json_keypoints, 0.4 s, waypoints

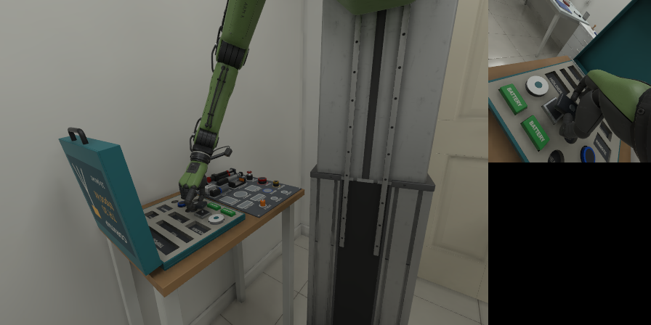R 56 -452 848, 4 -8 -100, 98 21 3, 17, tips 17 25 106, 17 68 108, 7 45 63, -10 43 56. Base. Camera 517 2 1159, -83 -49 -27, -49 87 -6
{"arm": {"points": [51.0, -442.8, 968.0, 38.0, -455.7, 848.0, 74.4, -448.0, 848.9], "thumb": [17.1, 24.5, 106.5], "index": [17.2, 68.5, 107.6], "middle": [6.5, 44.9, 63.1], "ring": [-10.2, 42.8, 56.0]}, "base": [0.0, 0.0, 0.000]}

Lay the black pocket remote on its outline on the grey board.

{"arm": {"points": [49.3, -442.9, 968.0, 43.7, -454.4, 848.2, 65.4, -449.8, 848.8], "thumb": [16.6, 26.4, 105.5], "index": [17.7, 64.4, 106.4], "middle": [6.5, 44.4, 63.5], "ring": [-10.0, 42.1, 56.2]}, "base": [0.0, 0.0, -0.154]}
